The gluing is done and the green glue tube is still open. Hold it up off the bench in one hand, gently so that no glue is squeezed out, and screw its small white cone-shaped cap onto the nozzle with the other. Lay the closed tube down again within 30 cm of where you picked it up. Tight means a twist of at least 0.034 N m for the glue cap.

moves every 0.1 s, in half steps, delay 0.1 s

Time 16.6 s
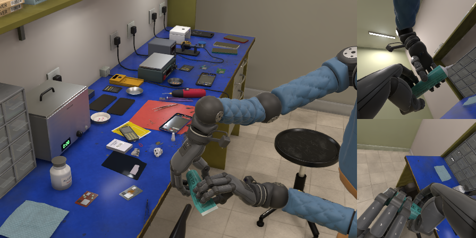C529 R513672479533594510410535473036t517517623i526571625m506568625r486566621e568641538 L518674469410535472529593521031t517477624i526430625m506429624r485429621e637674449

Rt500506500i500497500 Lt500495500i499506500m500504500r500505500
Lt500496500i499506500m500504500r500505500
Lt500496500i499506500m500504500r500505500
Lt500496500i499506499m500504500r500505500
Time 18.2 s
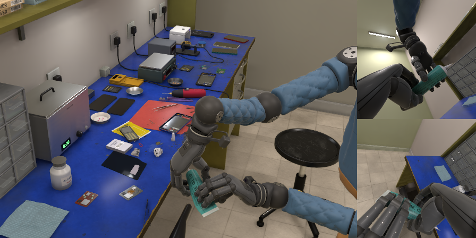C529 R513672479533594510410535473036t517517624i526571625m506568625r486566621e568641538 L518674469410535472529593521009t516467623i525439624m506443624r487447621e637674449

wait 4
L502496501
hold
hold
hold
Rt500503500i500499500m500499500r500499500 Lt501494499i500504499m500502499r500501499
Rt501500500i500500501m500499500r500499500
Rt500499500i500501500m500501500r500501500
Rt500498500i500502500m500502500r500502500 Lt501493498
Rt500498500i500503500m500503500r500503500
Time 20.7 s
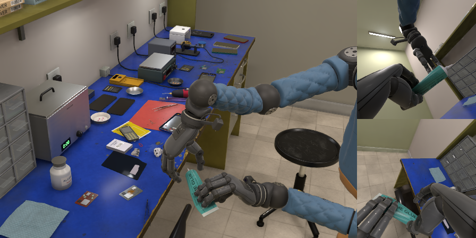C529 R507661487532594509409534476048t517515623i526579624m506579624r485579622e565634541 L518674469410535472529593521009t516467624i525440624m506443624r487447621e637674449

R474494604501518507500e483516586
R482504606502520510500e492530584 L502492496502502501500
R490510604502522510500e500536581 L501484489504506500500e496494478
R495516604502522508500 L499470477507514499500e495490450
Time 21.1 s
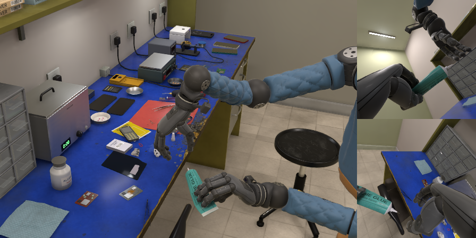C529 R501662510527596505404527490048t517515623i526579624m506579624r485579622e563640561 L518673468410535475530593522009t516467624i525440624m506443624r487447621e637674447

R499518604502522508500 L495454463513522498500e495478420
R501518605502522510500 L491444452517528498500e496472410
R501518605502520510500 L490440451517532498500e500470416
R501520605502520508500 L490438451517532498500e503470427
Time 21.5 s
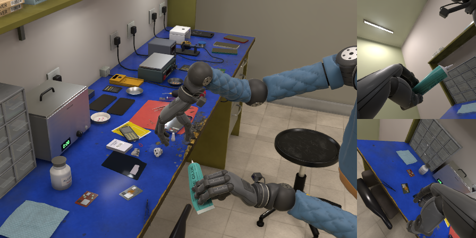C529 R500666531521598503402521505048t517515623i526579624m506579624r485579622e565646575 L516664461408538494536590525009t516467624i525440624m506443624r487447621e637670433

R501520605502522508500 L491436452519532499500e501464435
R501520605502522510500 L491438450519532499500
R501518605502522510500 L490440451517532498500
R502518603502522508500 L490440451518530496500
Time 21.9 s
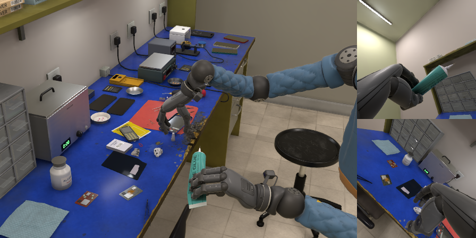C529 R499672557513599501404513523048t517515623i526579624m506579624r485579622e574651597 L513649451411538525545585527009t516467624i525440624m506443624r487447621e637660415

R502518603502520510500 L491442452518530496500
R501520605502520510500 L494450460514524499500
R501520605502522508500 L496466473509516500500
R501524600502522510500 L498480487506510501500
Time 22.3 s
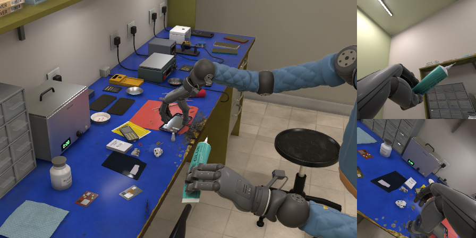C529 R499677581507600500408506539048t517515623i526579624m506579624r485579622e583651611 L511639443418536545551582527009t516467624i525440624m506443624r487447621e636654410

R503532597502522510500 L501492494
R503546579501518507500e531514523
R502560547502514505500
R501558519
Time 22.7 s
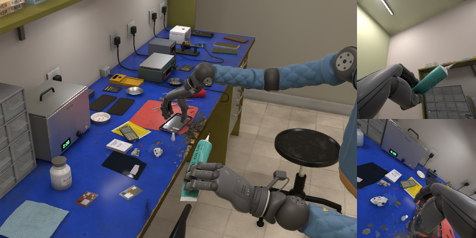C529 R498688597501600500414501551048t517515623i526579624m506579624r485579622e590653617 L510639442419535547552581527009t516467624i525440624m506443624r487447621e636655411

R503540504501502503500
R504520497
hold
hold
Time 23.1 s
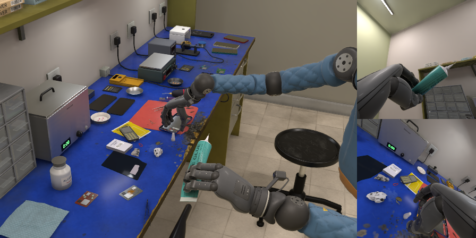C529 R498694598500600500415500552048t517515623i526579624m506579624r485579622e592656617 L510639442419535547551581527009t516467624i525440624m506443624r487447621e636655411

R503496499
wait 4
L505494498
hold
R504494497
hold
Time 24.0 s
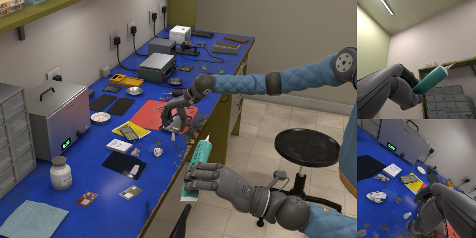C529 R498694598500600500415500552048t517515623i526579624m506579624r485579622e592656617 L511638442419535547551581527009t516467624i525440624m506443624r487447621e636654411

R503498499t500503500i500497500m500498500r500497499
R502504501t500508500i499492500m500492500r501491499
R502514501t500512500i499488500m500488500r501488500
R503524499t500511500i499489500m500488500r501489500
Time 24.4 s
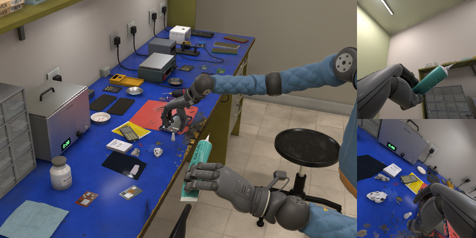C529 R498695598500600500415500552039t517519624i526574625m506575624r485574621e592656617 L511638442419535547551581527009t516467624i525440624m506443624r487447621e636654411

R503532499t500501500i500499500m500501500r500495500
R501530498t500506499i500497500m500499500r500497500
R503522499t500502500m500497500
R503516499t500502500i500498500m500498500 Lt502493498i500504499
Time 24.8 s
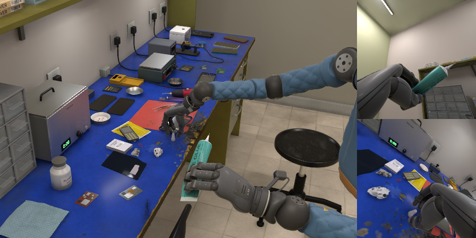C529 R498703598500600500415500552023t517528623i525567625m506568625r486566621e593659615 L510638442419535547551581527009t516467624i525440624m506443624r487447621e636654411

R503512499t500506499i500495499m500497499r500499500
R504506500t500499500i500499500m500499500
Rt500504499i500497500m500498500
Rt500498501i500501501
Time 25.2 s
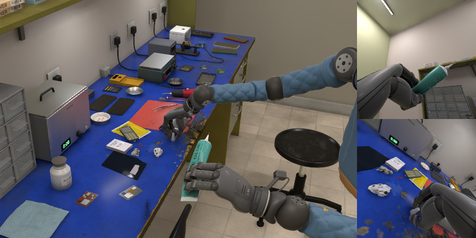C529 R498705598500600500415500552018t517530623i525564625m506565624r486565621e593660615 L511638442419535547551581527009t517467623i525440625m506443624r487447621e636654411

Rt500502500i500499500m500500499
Rt500500501i500498500m500498500r500497500
Rt500504501i499494500m500496501r500495500
Rt500504500m500497501r500495500
Rt500505500i499495500m500495500r500495500
Rt500506500i499494500m500494500r500495500
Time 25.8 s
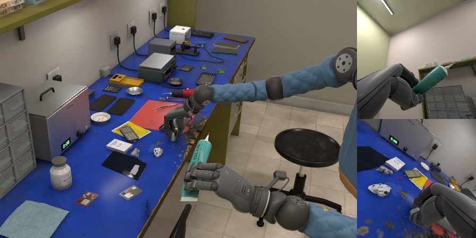C529 R498705598500600500415500552010t517533624i525559625m506562625r486560621e593660615 L511638442419535547551581527009t517467623i525440625m506443624r487447621e636654411

Rt500505500i499494500r500495500
Rt500500499i500498500m500495500r500495500
Rt500499499m500494500r500495500
Rt501506498i500495498m500499499r501493500
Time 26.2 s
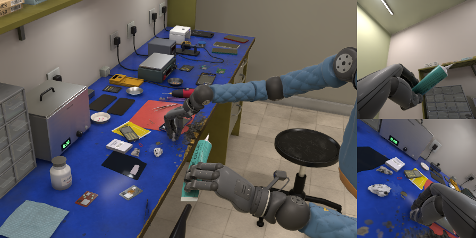C529 R498705598500600500415500552005t517535624i524556626m506556625r487554621e593659615 L511638442419535547551581527009t517467623i525440625m506443624r487447621e636654411

Rt501513497i499492498m500500499
R503494499t501515497i499492498m500500499
R503488499497500501500t501513497m500498499
R505478496492498502500t502511497i499492497m500496498
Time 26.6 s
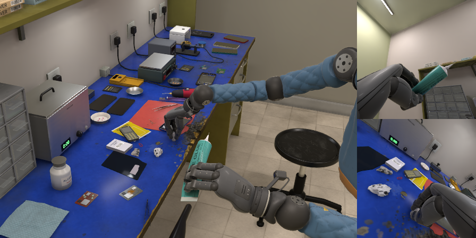C529 R498704598500600500415500552002t516538624i524555626m506557625r487548621e593659615 L511638442419535547551581527009t517467623i525440625m506443624r487447621e636654411

R508458486485494508500
R511438474481492510500
R517426459478492511500
R521422443478494511500e507490513
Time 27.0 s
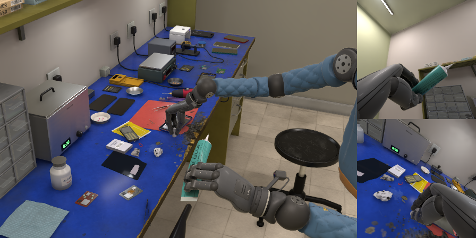C529 R499695593495599488412501548001t516538624i524555626m506557625r487548621e596657620 L511638442419535547551581527009t517467623i525440625m506443624r487447621e636654411

R521424434481494510500i499491497
R523426431482494508500t503512496m500495498
R525430427482494508500t503514495i499490496
R523432426484494509500t503510497i499492497m500496498
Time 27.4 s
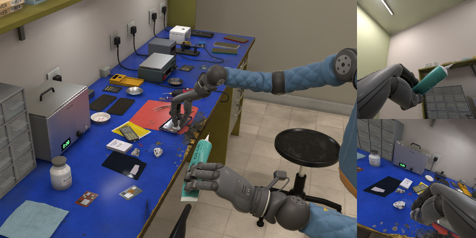C529 R504678578488595473410501544001t516538624i524555626m506556625r487548621e596657620 L511638442419535547551581527009t517467623i525440625m506443624r487447621e636655411

R524434425484494509500t502511496i499491496 Lt500493499i500505499r500500501
R524434422485494508500t502510497i499492497
R524436422486496509500
R524438420486496509500
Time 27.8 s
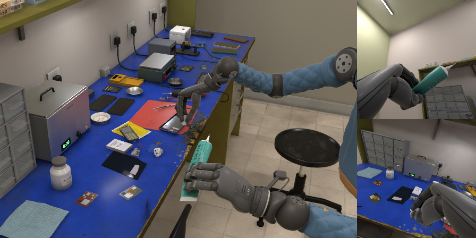C529 R508666563483591462408500540001t516537624i524554625m506556625r487548621e593658616 L511638442419535547551581527009t516467624i525440625m506443624r487447622e636655411

R525440418486496509500
R523440419486496509500
R523442419485496510500 Lt502493498i500503499r500502499
R524442417485496510500e464500449
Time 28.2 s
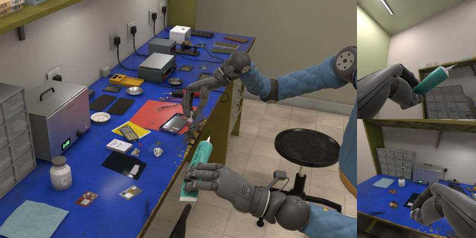C529 R513651543478585452407497538002t516537624i524555625m506556625r487548621e585660604 L511638442419535547551581527009t516467624i525441625m506443624r487446622e636654411

R524444417486496509500
R524446417486496509500
R523446415485496510500
R523448415485496510500
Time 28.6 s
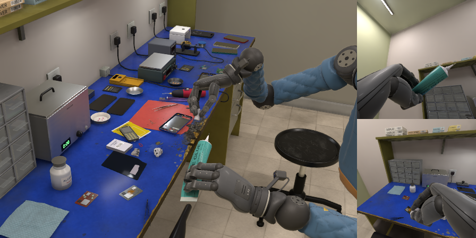C529 R517639524473577442407495536002t516537624i524555625m506556625r487548621e577659591 L510638442419535547551581527009t517467624i525440625m506443624r487447621e636654411

R521450414485496510500
R522450412483496511500
R520452411482496513500
R518456410482496513500e487494434
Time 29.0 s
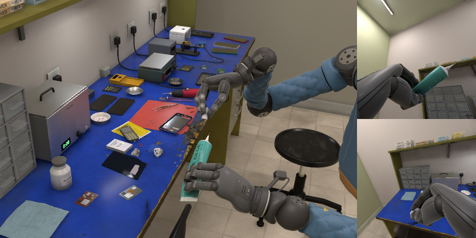C529 R522628504469567433406491534002t516537624i524555625m506556625r487548621e572659575 L511638442419535547551581527009t517467624i525440625m506443624r487447621e636654411

R517462409481496515500
R516466411478498516500
R510478422477498517500t503511496
R504488437480498516500
